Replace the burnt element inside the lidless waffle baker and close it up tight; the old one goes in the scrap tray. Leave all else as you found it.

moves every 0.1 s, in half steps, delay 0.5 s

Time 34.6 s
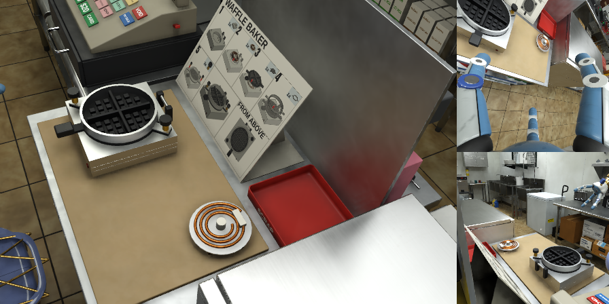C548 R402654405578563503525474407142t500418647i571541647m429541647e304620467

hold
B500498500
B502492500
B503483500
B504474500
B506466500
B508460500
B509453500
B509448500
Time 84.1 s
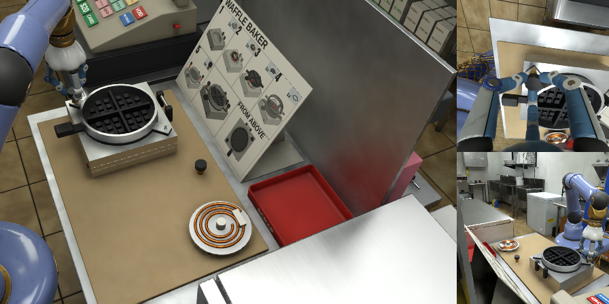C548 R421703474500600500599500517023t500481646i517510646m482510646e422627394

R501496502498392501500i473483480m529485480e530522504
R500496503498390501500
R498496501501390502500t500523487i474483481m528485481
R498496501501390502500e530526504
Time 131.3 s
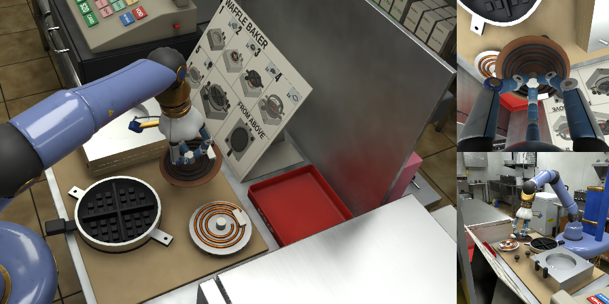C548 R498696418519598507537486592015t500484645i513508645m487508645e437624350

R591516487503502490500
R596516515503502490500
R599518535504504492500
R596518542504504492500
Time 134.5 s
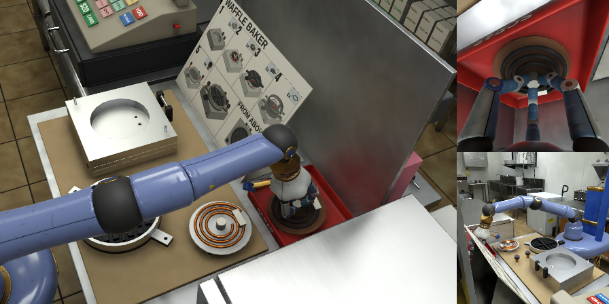C548 R560725411533594511540475588015t500486644i512509645m486508646e469666364

Rt500499500i501500500m499500500
Rt500499500i501500500m499501500
Rt500498500i501500499m499500499
R500496500t500497500i502501500m499501499
R493478497t500488502i510504500m491505499
R484456494503506500500t500480503i516507501m486508500
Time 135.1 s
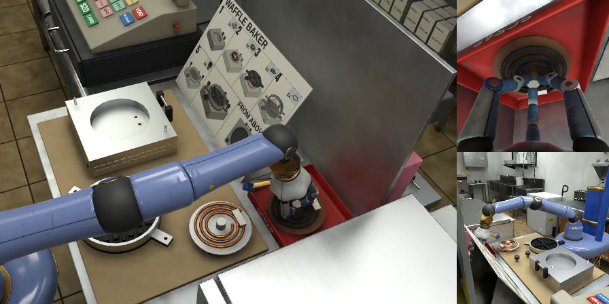C548 R560725412533594511540475588016t500486644i513510645m485509647e469666364

R476442490513538505500t500480502i517508501m484509500
R467444489524572513500t500488501m489506500
R450456481530594518500t500495500
R431472473532604521500e465434461
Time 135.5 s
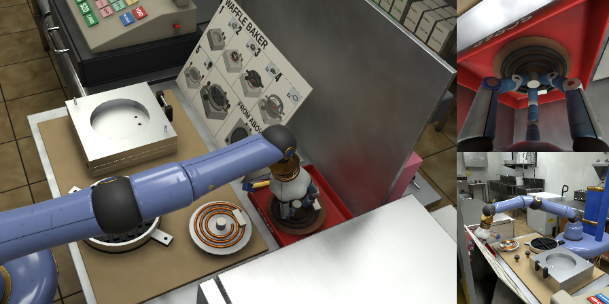C548 R560725412534593511540475588021t500483644i515511645m483510647e469665363

R420486466529608524500e459436460
R414496465526608526500i501500500e456438472
R412500467521610527500e454442484
R414500465517610527500e457450491
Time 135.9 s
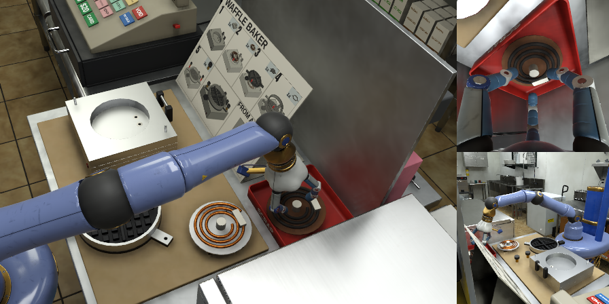C548 R555714410533594511563470571058t500462646i531519646m468518647e465656360

R421500468512610528500e461460501
R430500474510612527500e470472509
R447500481504610527500e486488518
R462500485499604526500e501500522
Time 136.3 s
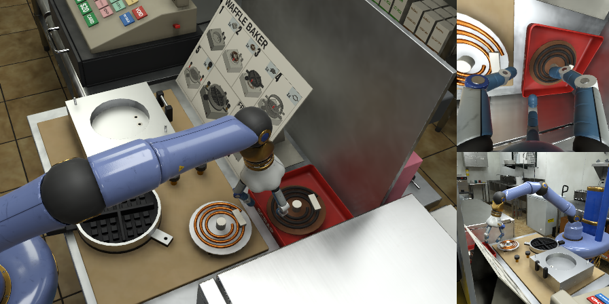C548 R538711403526596508597475497062t500461646i533520646m466519646e455641353

R480500492498566518500e506504515
hold
hold
hold
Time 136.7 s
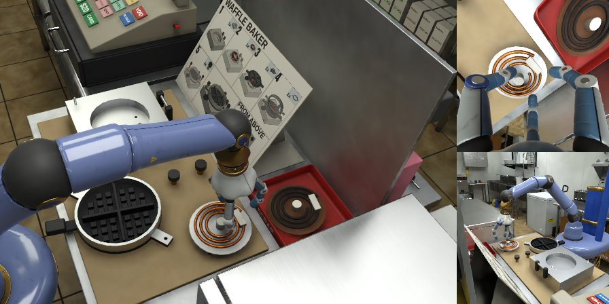C548 R521711397512599503564495423062t500461646i534520646m466519646e446632352

hold
R500516500t500502500i498499500m502499500
R500532500t500508500i493496500m507496500
R500538500t500511500i490494500m510494500
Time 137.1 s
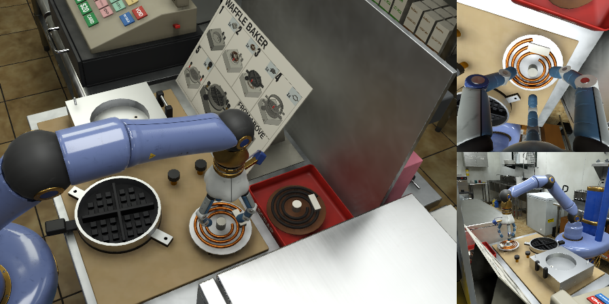C548 R515711394500600500520500402062t500461646i534520646m466519646e446632355

R499534498t500503500i495497499m505498499
R499524498t500514496i482489493m518490493
R500514500t500503500i498499500m503499500
R500508500t500507498i492495497m508495497
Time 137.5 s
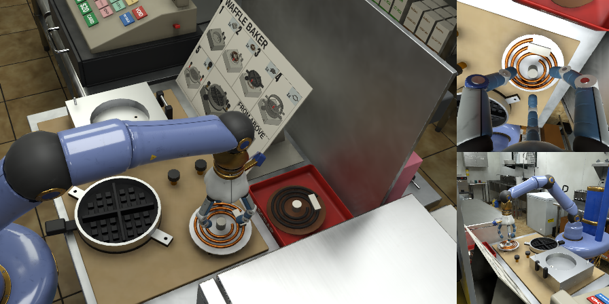C548 R515714394500600500520500402061t500462646i533519646m467519646e447632355

Rt500516494i481489491m519489491
Rt500502500i497499500m502498500
Rt500494503i508505504m492504504
Rt500498502i502501503m498501503
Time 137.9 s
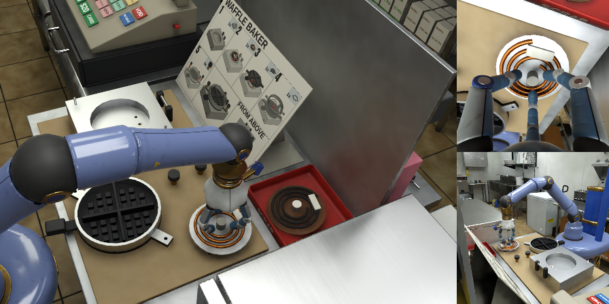C548 R515720394500600500520500402033t500474645i520511644m480512644e448633355

R500500500500502500500t500513495i484490492m516491492
Rt500528485i467481476m533482477
Rt500496502i503502502m497502502
Rt500506498i492496497m507496497
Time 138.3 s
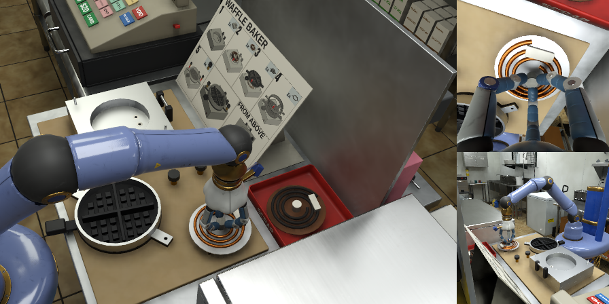C548 R515721394500600500520500402019t500480644i514508643m486508643e449634355

Rt500518491i479488486m521488486
R500498500t500529482i467481471m532481472
R500482500i468481472
R500466500i469481473m530482474
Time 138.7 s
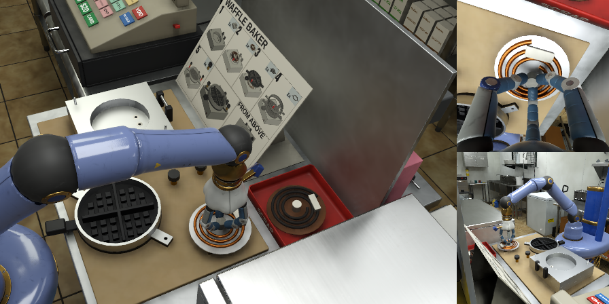C548 R515721394500600500519500402015t500482644i513507643m488507643e449634355

R498454501
R500450500
R500466500t500526483
hold
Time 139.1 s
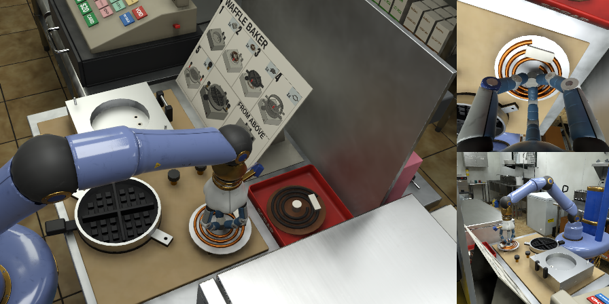C548 R515720394500600500520500402015t500482644i512507644m488507643e448634355

hold
hold
R488494514500498500500
R474488529
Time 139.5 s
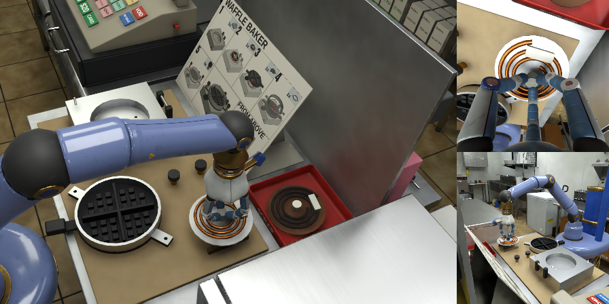C548 R515711394500600500519500402015t500483644i512507644m488507643e446631355

R456482546e480482509
R445480557e475480513
R437476567
R432474573
R432474573
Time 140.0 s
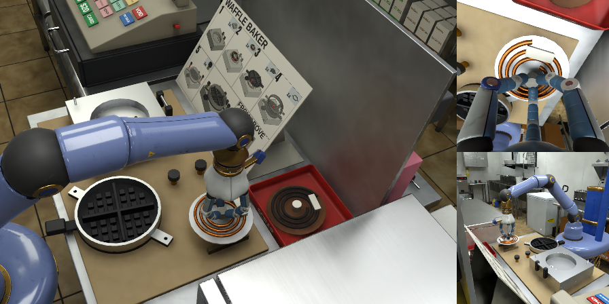C548 R515710395500600500520500402015t500483644i512508644m488507643e445631356

R431474571
R431474571
R432474573502498499500e479492522
R432476573
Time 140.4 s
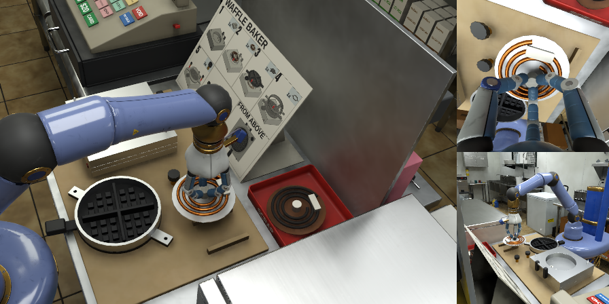C548 R503706407500600500520500402014t500483644i512508644m488507643e440626359

R432478573i470480473m529481474
R430482574501500502500
R430490574
R430500574
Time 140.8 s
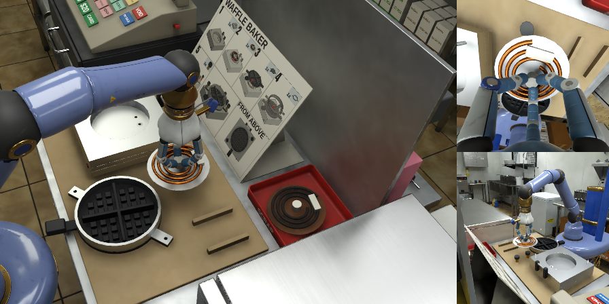C548 R488701423500600500520500402014t500483644i512508644m488507643e433623366

R430510574e499510537
R433518572e502514538
R440522564e501514539
R452524549503498500500e498512531
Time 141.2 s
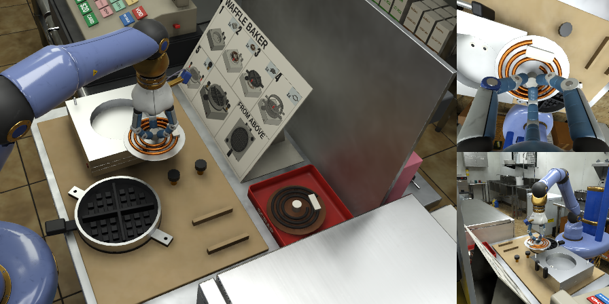C548 R473697439501600501521500402014t500483644i512508644m488507643e429622372

R465524534e501510522
R483514517
hold
hold
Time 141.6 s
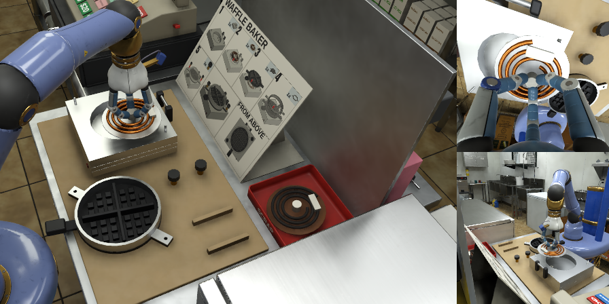C548 R458699456500600501521500402014t500483644i512508644m488507643e428624380

Ri471479473m529481474
hold
R502504499
R500508497
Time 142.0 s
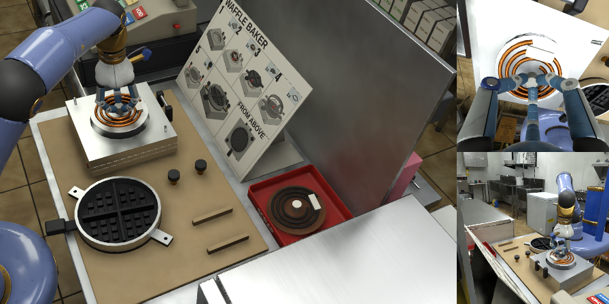C548 R451704464500600501522501402014t500483644i512508644m488507643e428626386

R499514498
R499516498
R500518500
R500516500
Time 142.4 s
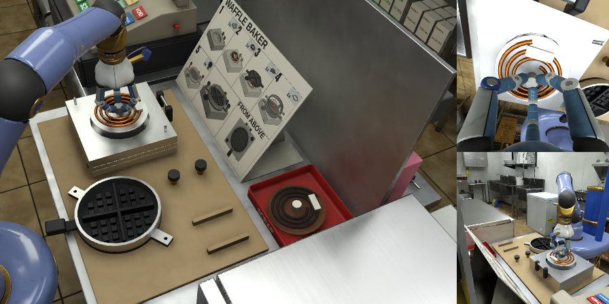C548 R451704464500600502522502402014t500482644i512507644m488507643e428626386

R500516500
R502514499
R502512499
R499512498
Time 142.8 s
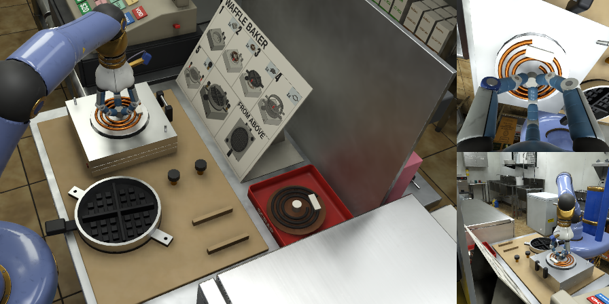C548 R451707463500600502522502402014t500482644i512507644m488507643e429627386

R499512498
R500510500
R500510500
R500510500
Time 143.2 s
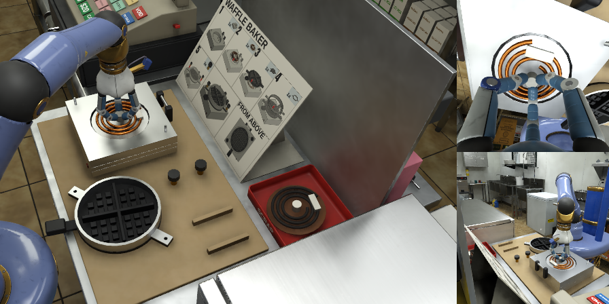C548 R451711464500600502522502402014t500482644i512507644m488507643e430627387

R500508500
R500506500
hold
Rt500527483i472479474m528481475
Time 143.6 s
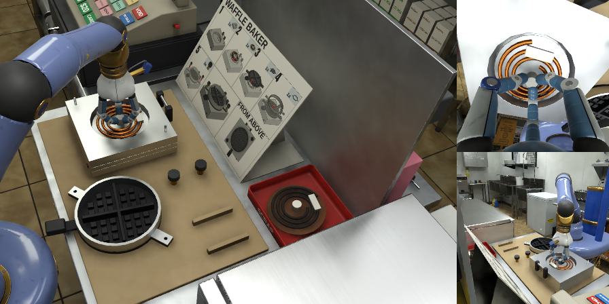C548 R451714463500600502522502402014t500482644i512507644m488507643e430628387

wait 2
R500502500500500500500t500515493i484488489m516489490
R500500500t500500499i499500500m501500500
Rt500499500i501500500m499500500
R500500500t500499500i501500500m499501500
Rt500499500i501500500m499501500
R500496497500498500500t500498500i502501500m498501500
R500476490502492499500t500489501i511506501m489506501
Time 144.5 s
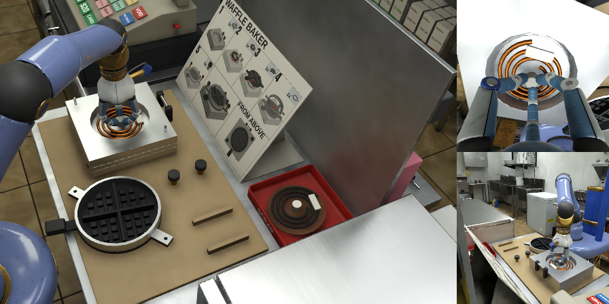C548 R451715463500600502522502402015t500482644i512507643m488507643e430628387

R501456477504482495500t500480501i517510502m483509502
R504458443509446489500t500481501i517510502m483510502e472458429
R508474411512410482500t500491501e455446399
R508486394508396477500e433446398
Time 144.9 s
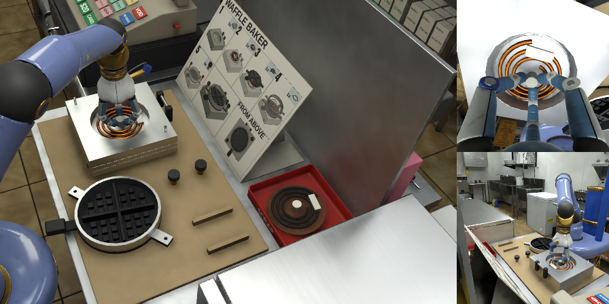C548 R451715463500600502522502402020t500479645i514508644m486508644e430628387

R507494392503394476500
R507498399495400479500t500501500
R509500405490406483500m499500501
R508506408486408488500
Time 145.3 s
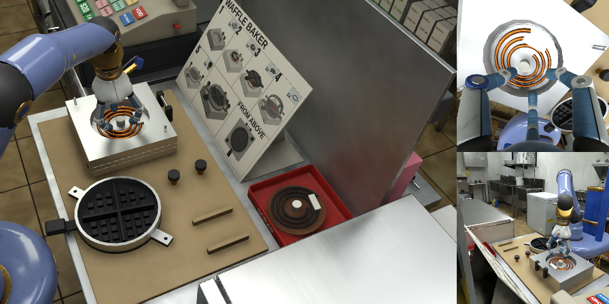C548 R452708455505600508550504413057t500460646i530517646m470517646e426622379

R509510405483406493500
R509516403479402495500
R511524401476396500500
R510528410476398505500
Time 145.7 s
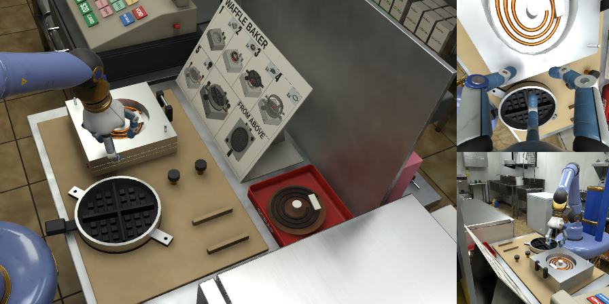C548 R453706433513598516596492472061t500461647i533519646m467519646e408612361

R508528425477406509500
R505522448481428508500
R503510476489464505500
hold
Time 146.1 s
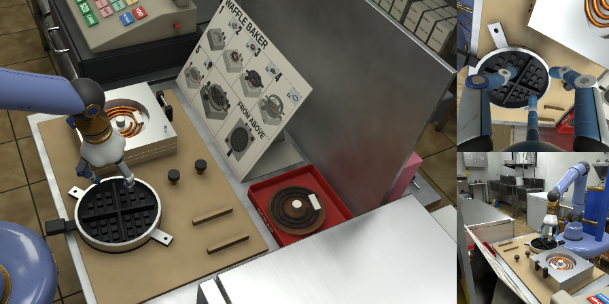C548 R455710412509599512589486544062t500461647i533519646m466519647e392610361

hold
hold
hold
R500516500t500502500i499499500m502499500
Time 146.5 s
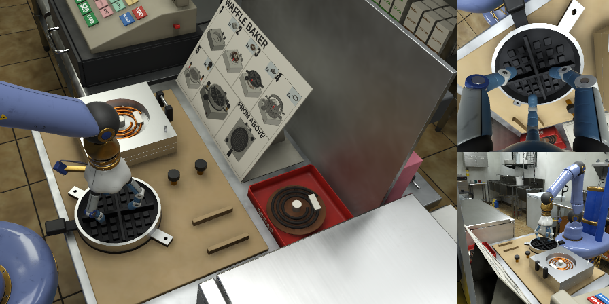C548 R457715398500600501548499588062t500461647i533519646m466519647e398610359

R501534502t500508500i494496500m507496500
R502538503t500512500i490494500m511494500
R502530506t500512500i490494500m511494500
R502522506t500512500i490494500m511494500
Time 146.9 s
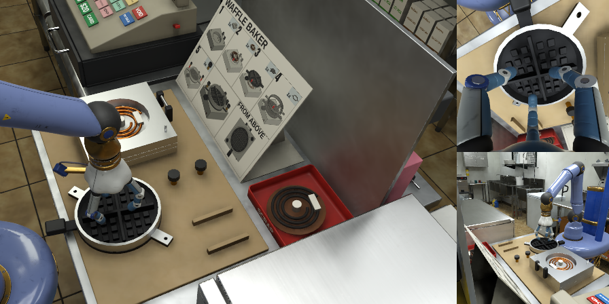C548 R456715398500600500547500588062t500461647i533519646m466519647e399611358

R505516507t500512500i490494500m511494500
R505508507t500512500i490494500m511494500
R502506506t500510500i490494500m510495500
Rt500505500i495498500m505498500
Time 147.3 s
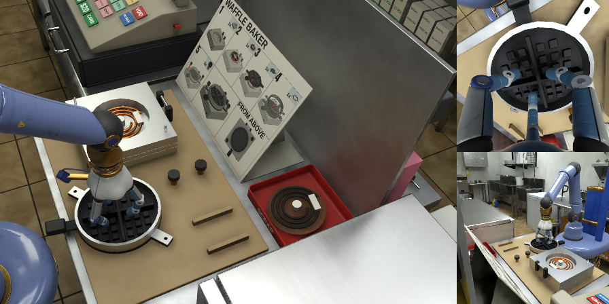C548 R457721398499600500547501588046t500470647i527516646m473515647e405611357

Rt500503500i494499500m506499500
R500508500500500500500i496500499m504501499
Rt500514492i479491488m521491488
Rt500526483i465483474m535484473
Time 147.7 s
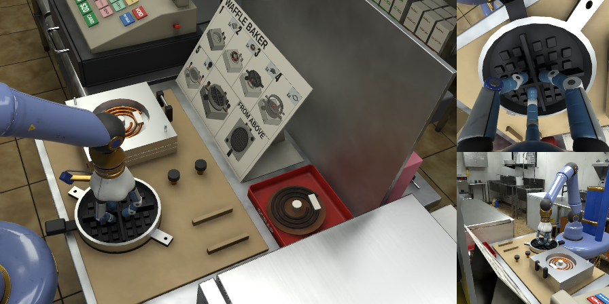C548 R458723400500600500547500588019t500484647i518509647m484507647e409612356

Rt500532476i460481463m541480462
Rt500532475i459480461m542479459
Rt500532474i459480460m542479458
hold
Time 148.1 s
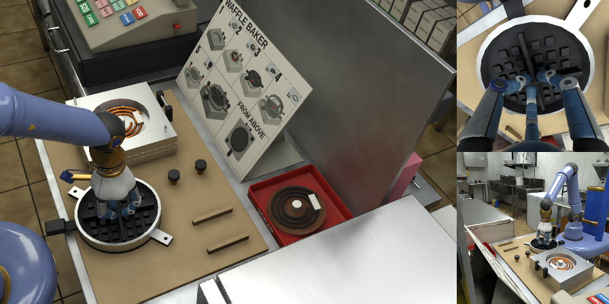C548 R458723400501600500547499588015t500488647i517506647m485505647e409612356

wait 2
R500500500
R500490500
R500478500
R500464500
R500458500
R500462500
hold
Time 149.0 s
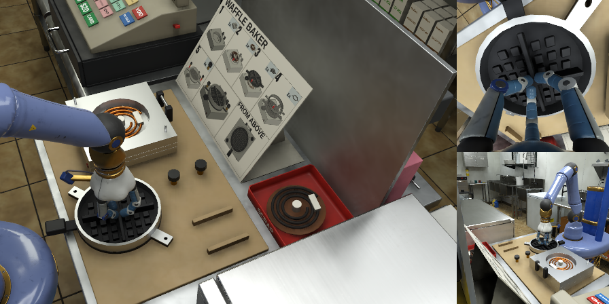C548 R458724400500600500547500588007t500492645i513504645m488504645e410612356

hold
hold
hold
hold
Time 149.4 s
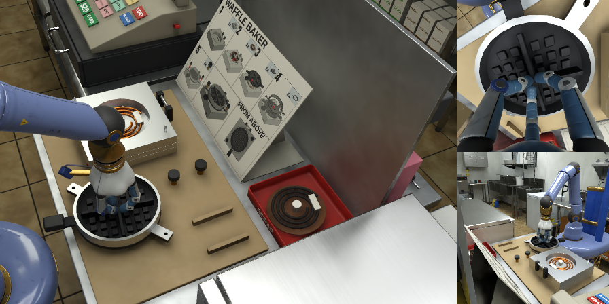C548 R458719400500600500547500588007t500492644i513504645m488504645e405611357

R500470500500498500500
R500446503500496500500
R498432514500496500500
R496430530501496502500t500531475i458481459m541478458
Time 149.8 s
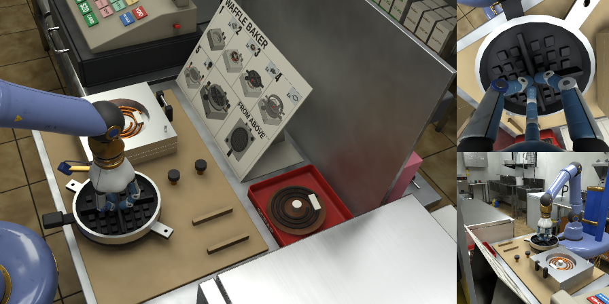C548 R458717400500600500547500588007t500492644i513504645m488504645e403611357

R494440558501494502500
R490456583502494499500
R489472599502494499500e576510493
R487480602503494500500e595518499
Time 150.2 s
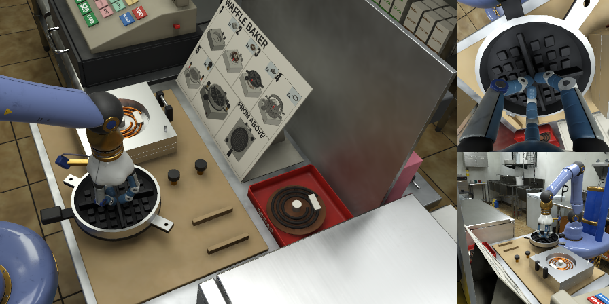C548 R457710401500600500545500589007t500492644i513504645m488504645e399611358

R488488604503494500500e593526517
R485494606503494500500e584532539
R485496606503494500500e571534552
R486494601503494500500
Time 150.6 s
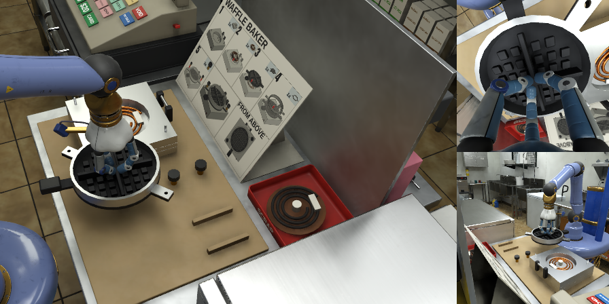C548 R456699415501600500542500591007t500492644i513504645m487504645e400611359

R487494595503492500500
R488494590504494499500
R491494573504496499500
R493492549
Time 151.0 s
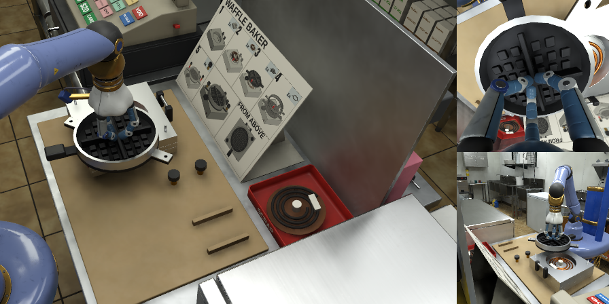C548 R453698438500600500538500593007t500492644i513504645m487504645e420616363

R497492524
hold
hold
hold
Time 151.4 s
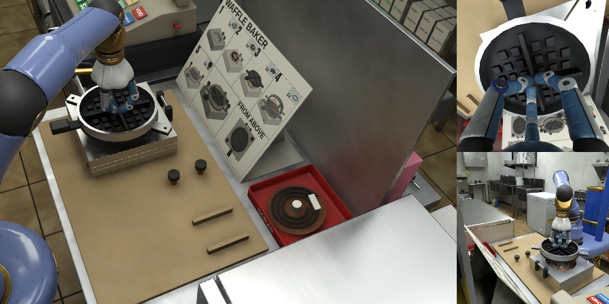C548 R451698458500600501533499594007t500492644i513504645m487504645e431624377

R499496498500496500500
R497500500501494502500
R497504500
R499504498
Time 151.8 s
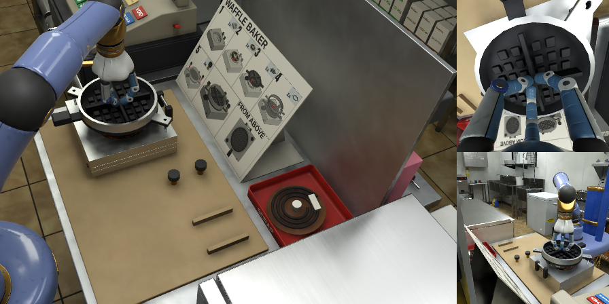C548 R450698463500600502533498594007t500492644i512504645m487504645e433628383

R500504497
R500506497
R499508498
R500508500
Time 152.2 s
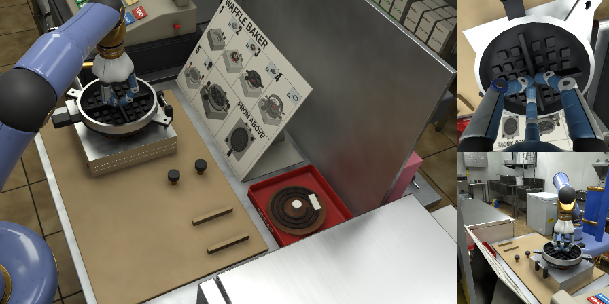C548 R450699463499600502530498595007t500492644i512504645m487504645e433628382

R500508500
R499508498t499530476m542478457
R499508498
R499506498
